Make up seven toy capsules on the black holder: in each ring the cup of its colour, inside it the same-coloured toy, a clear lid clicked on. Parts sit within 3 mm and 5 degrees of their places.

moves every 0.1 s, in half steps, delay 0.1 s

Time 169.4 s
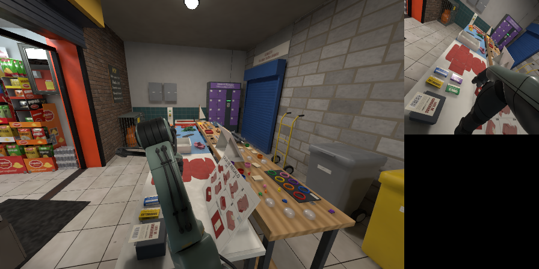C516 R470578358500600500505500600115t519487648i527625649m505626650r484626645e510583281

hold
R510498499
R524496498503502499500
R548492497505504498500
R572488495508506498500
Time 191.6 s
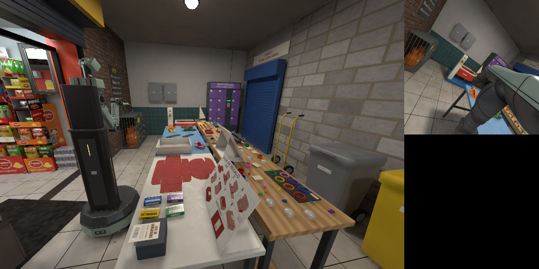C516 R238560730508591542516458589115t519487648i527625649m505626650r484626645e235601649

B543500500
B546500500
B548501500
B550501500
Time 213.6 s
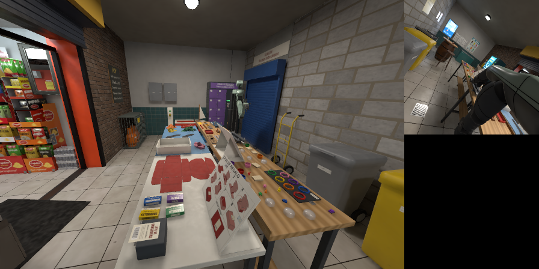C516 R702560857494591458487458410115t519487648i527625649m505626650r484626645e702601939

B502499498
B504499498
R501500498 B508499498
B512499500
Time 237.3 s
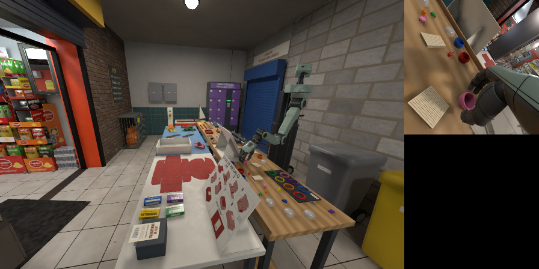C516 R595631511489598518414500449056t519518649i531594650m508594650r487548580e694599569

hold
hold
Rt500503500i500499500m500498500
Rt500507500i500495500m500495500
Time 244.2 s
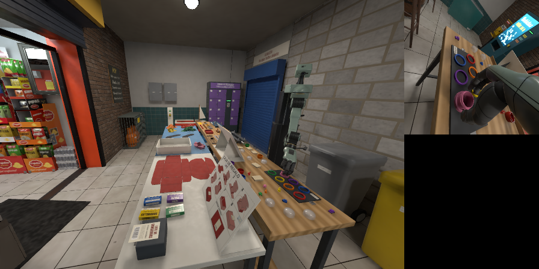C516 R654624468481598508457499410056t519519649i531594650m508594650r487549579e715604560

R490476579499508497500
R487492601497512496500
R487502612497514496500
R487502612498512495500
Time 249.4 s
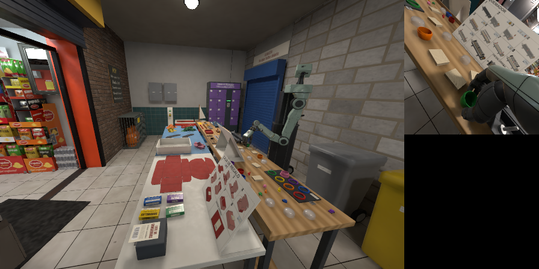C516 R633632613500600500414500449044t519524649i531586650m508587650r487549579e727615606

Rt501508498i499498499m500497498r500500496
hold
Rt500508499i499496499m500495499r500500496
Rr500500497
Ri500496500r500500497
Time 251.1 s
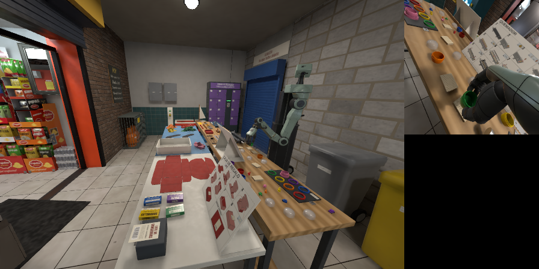C516 R634621585500600501422501437042t519525649i531586650m508587650r487550570e723615602

R498502393497482501500
R496502392497482501500
R496500392497482501500
R498500393497482501500
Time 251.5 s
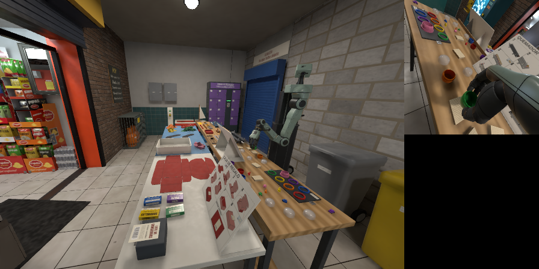C516 R634621561500600501431501427042t519525649i531586650m508587650r487550570e720614597

R498502393497482501500
R497502391497482501500
R497500391497482501500
R496500392497482501500
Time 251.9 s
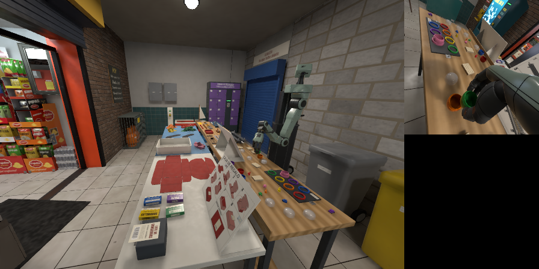C516 R634621537500600501442501419042t519525649i531586650m508587650r487550570e713612590

R496500392497482501500
R496500392497482501500
R496500392497482501500
R496500392497482501500
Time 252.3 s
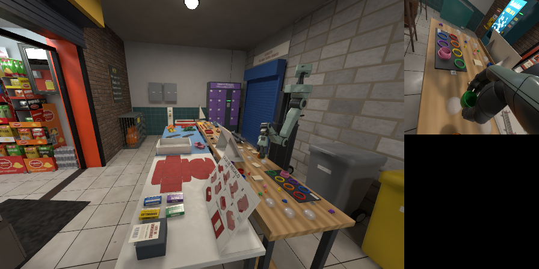C516 R634621513500600501454501411042t519525649i531586650m508587650r487550570e706608579

R496500392497482501500
R498500393497482501500
R498500393497482501500
R498504402497484501500
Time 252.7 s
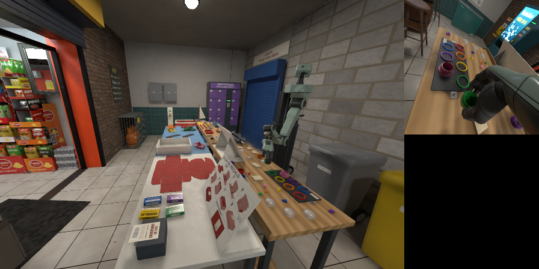C516 R634621488500600501466501406042t519525649i531586650m508587650r487550570e699601566

R498510418497488501500
R498526451497492501500
R497542480
R498542499
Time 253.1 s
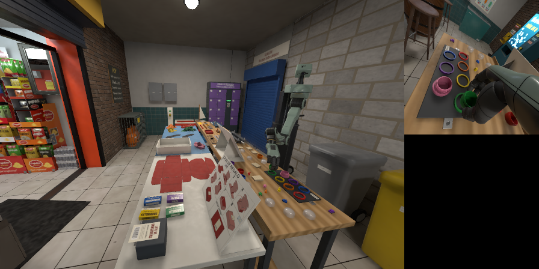C516 R634625473501600501475502403042t519525649i531586650m508587650r487550569e697597560

R500532504
R500518504497500501500
hold
hold
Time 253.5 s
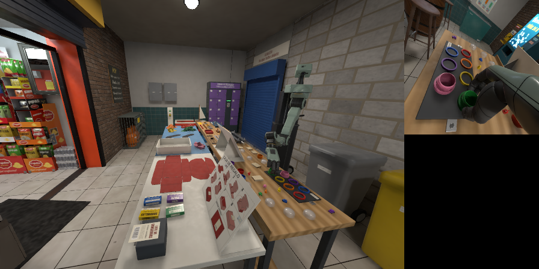C516 R634630472500600500475500403041t520526649i531586650m508586650r487550569e698598561

Rt500504500i500498500m500498500
Rt500499500i500499500m500499500
Ri500501500m500501500
Rt500499500
Rt500499500i500502500m500502500
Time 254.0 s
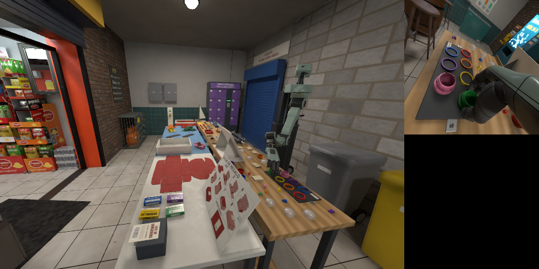C516 R634630472500600500475500403044t520524649i531587650m508587649r487550569e698598561

Rt500499500m500502500
Rt500495500i500505500m500506501r500500501
Rm500506501r500499505
Rm500503500r500499507
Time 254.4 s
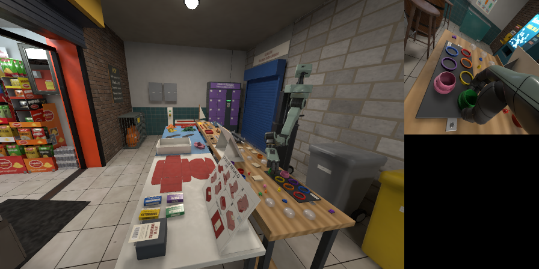C516 R634631473500600500475500403052t520521649i531592650m508592650r487550571e698598561

Rt500499500r500499507
Rr500499505
hold
Rr500500502
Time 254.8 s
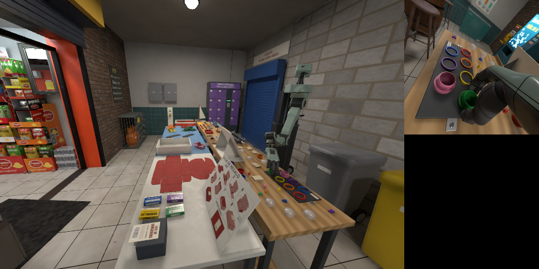C516 R634631473500600500475500403054t520519649i531593650m508592650r487548579e698598561

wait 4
R499498502
hold
hold
hold
R501484503t500499499i499501499m500501500
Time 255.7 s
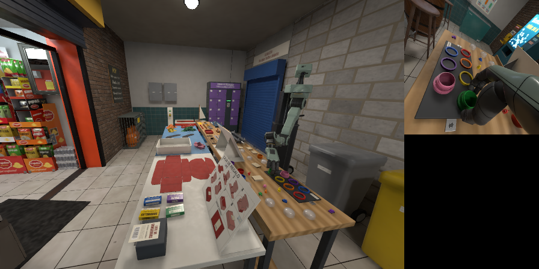C516 R634630472500600500475500403054t520519649i531593650m508592650r487548580e698598561

R502466505500502500500
R496454523500508500500i500501500
R491458545500514500500m500501500
R484474574500524500500
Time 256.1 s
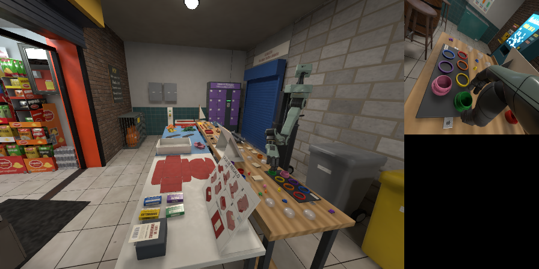C516 R633622477500600500469500405056t520519648i531594650m508593650r487548580e697598562

R478492596500530500500
R475502605501534498500
R474504607501536498500
R474504607503536499500
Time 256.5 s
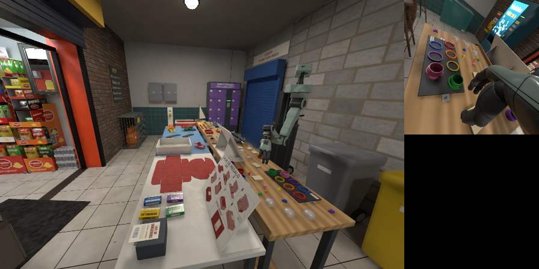C516 R627620499500600499446499416056t520518648i531594650m508594650r487548580e702604573

R475504605503534499500
R475502605500534500500
R474502607500536500500
R474504607503536499500
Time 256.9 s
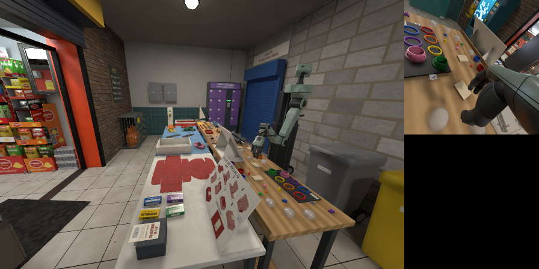C516 R621620521500600499426499433056t520518648i531594650m508594650r487548580e706608582

R475504605503536499500
R473502604503536499500
R474504607503536499500
R474504607502534501500
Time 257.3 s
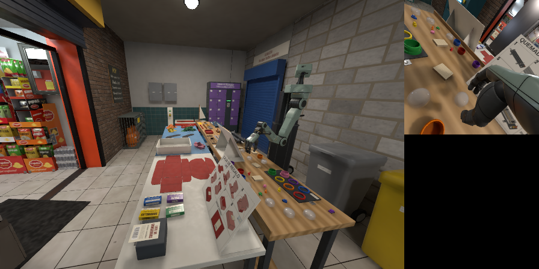C516 R615620544500600499411500455056t520518648i531594650m508594650r487548580e708610589

R474502607502534501500
R475502605501536498500
R475504605501536498500
R474504607502536501500
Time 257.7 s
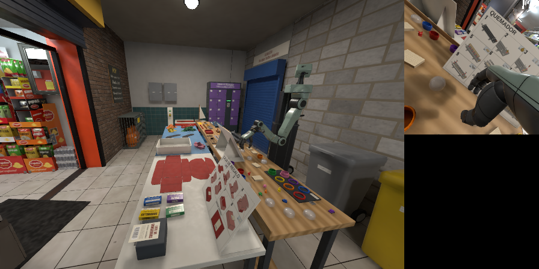C516 R610620566500600499402500481056t520518648i531594650m508594650r487548580e709611594

R474502607502536501500
R475502605503534499500
R475502605503534499500
R473502604502536501500
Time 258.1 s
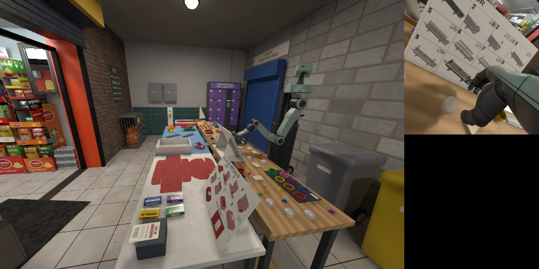C516 R604620589500600499400500507056t520518648i531594650m508594650r487548580e706610599

R473502604502536501500
R475502605503534499500
R476502604502534501500
R477504597502532501500
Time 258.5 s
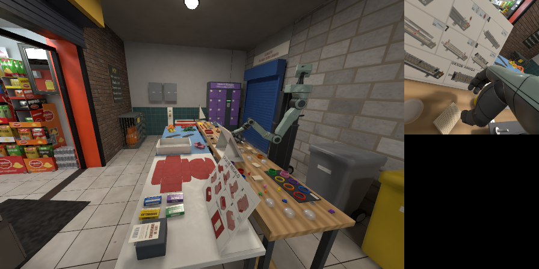C516 R598620612500600499406500533056t520518648i531594650m508594650r487548580e701608604

R480504585502528501500
R483502564502522501500
R488502542502514501500
R495502520
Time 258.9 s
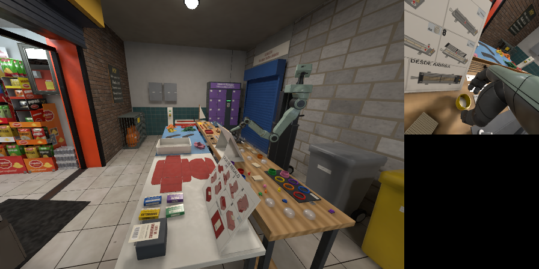C516 R594621626500600499413500549056t520518648i531594650m508594650r487548580e697606607

R501502507500502500500
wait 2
R499502502
hold
R499502502
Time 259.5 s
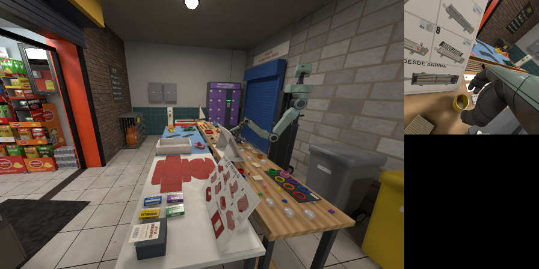C516 R594621627500600500413500549056t520518648i531594650m508594650r487548580e697606607

R499504502
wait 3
R497514501
R494530499
R493540496
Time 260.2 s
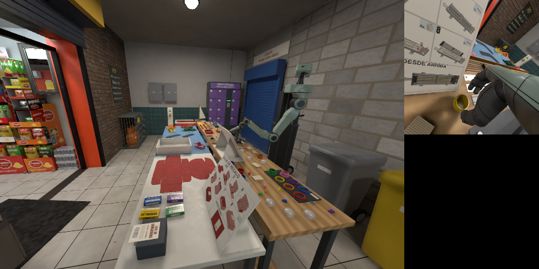C516 R593623626500600499413500549056t520518648i531594650m508594650r487548580e697606607

R493544496
R496540500
R501530503
R501516503
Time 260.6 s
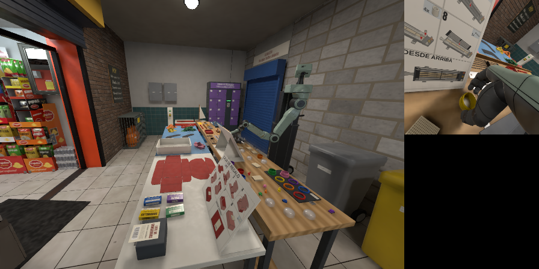C516 R592631625500600500413500549056t520518648i531594650m508594650r487548580e700607606

R501506503
hold
Rt500502500i500498500m500498500
Rt500505500i500495500m500495500
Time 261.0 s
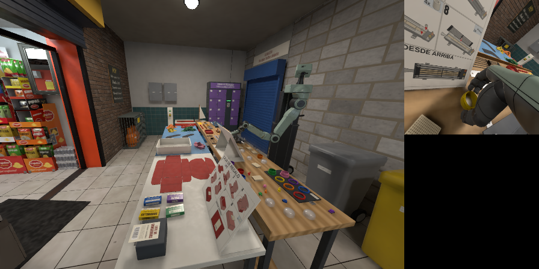C516 R592632625500600500413500549056t520519648i531593650m508594650r487548580e700608606

Ri500495500
Rt500504500i500494500m500495500
Rt500503500i500494500m500495500
Rt500503500i500494500m500495500
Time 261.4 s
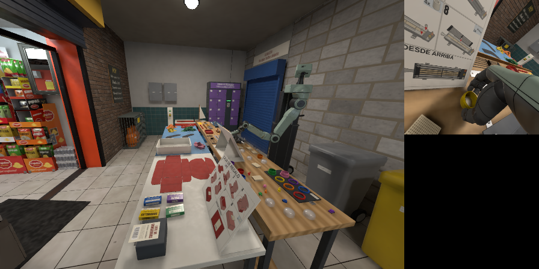C516 R592632625500600500413500549044t520523648i531586650m508588650r487548580e700608606

Rt500498500i500494500m500499500
Rt500502500i500499500m500499500
Rt500507499i499498499m500498499r500500497
Ri499499499r500500496
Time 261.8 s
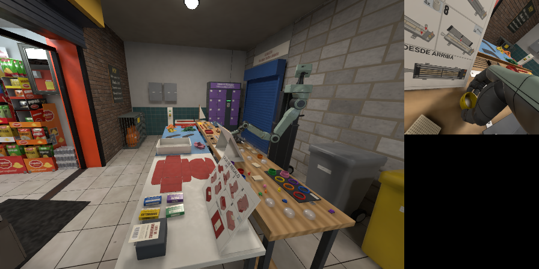C516 R592632625500600500413500549043t520523648i531584650m508586650r487548579e700608606

Rt501508499i499497499m500497499
Rm500496499r500500497
Rr500500497
Rr500500497
Rr500501497
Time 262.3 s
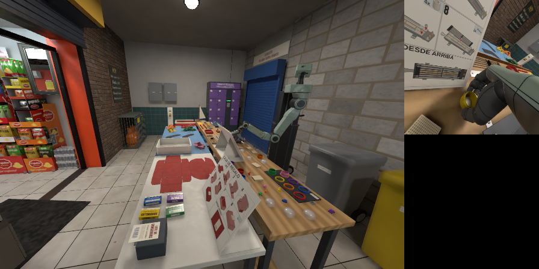C516 R592632625500600500413500549042t520524648i531585650m508586650r487549574e700608606

R499500502
R499486502r500501497
R500468500
R503446495500494500500
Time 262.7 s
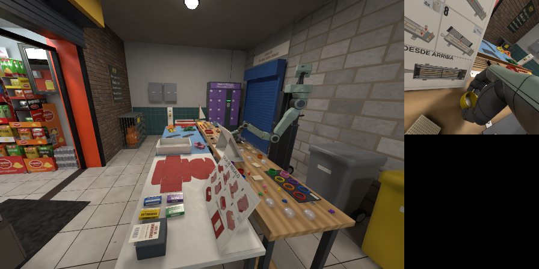C516 R592630625500600500413500549042t520524648i531585650m508586650r487550570e699607607

R508436486501488498500t500507499r500501499
R514452471501478498500
R516476459500470500500
R519494453500466500500
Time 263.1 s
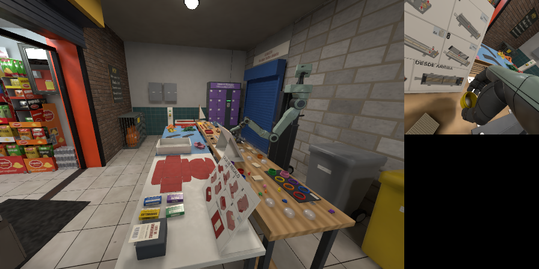C516 R594618620500600500408500538042t520524648i531584650m508586650r487551569e698607606

R519500453498464499500
R519502453498464499500
R519502453498466499500
R519504453498466499500
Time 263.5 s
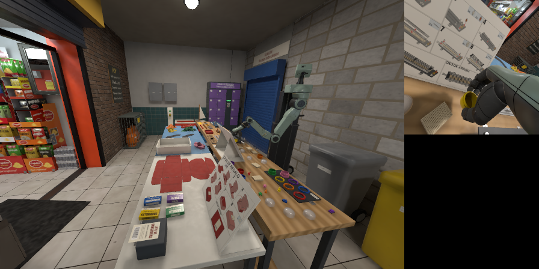C516 R599617609500600501401499512042t520524648i531584650m508586650r487551569e701608605

R519504453498466499500
R519502453498466499500
R518502455498466499500
R519502453498466499500
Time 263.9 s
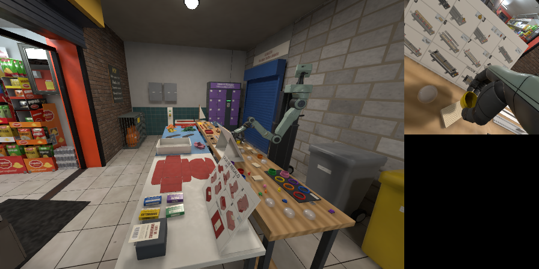C516 R603618599500600501401500486042t520524648i531584650m508586650r487551569e704609604

R519502453498466499500
R519502453498466499500
R518502455498466499500
R518502455498466499500
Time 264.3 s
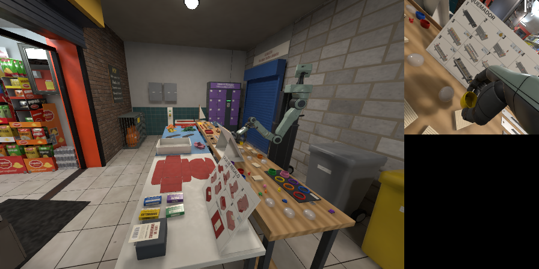C516 R608618588500600501408500460042t520524648i531584650m508586650r487551569e704610603

R519502453498466499500
R519502453498464499500
R518502455498466499500
R516502459498470499500
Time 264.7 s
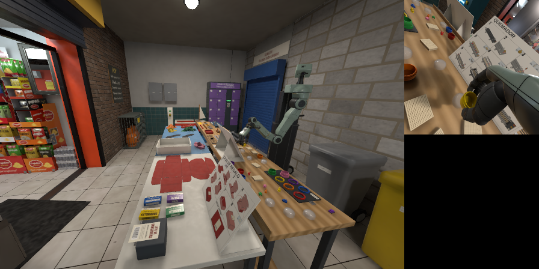C516 R612618577500600500422500437042t520524648i531584650m508586650r487551569e704609601

R514502462498472499500
R510502474498480499500
R506502485500488500500
R503500495500494500500
